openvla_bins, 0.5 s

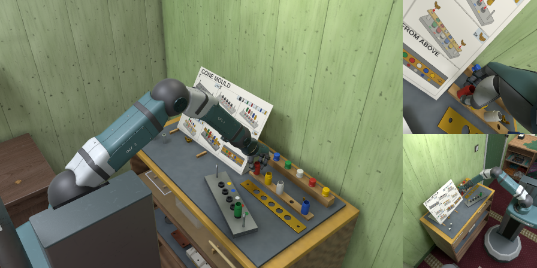R 209 124 1477, 1 80 60, 79 -37 48, 18, tips 15 29 124, 24 63 125, 6 62 125. Base. Camera 1918, -1 -80 -60

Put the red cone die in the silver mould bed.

84 160 57 128 141 137 7 128 128 128 128 127 128 128 127 128 128 128 128
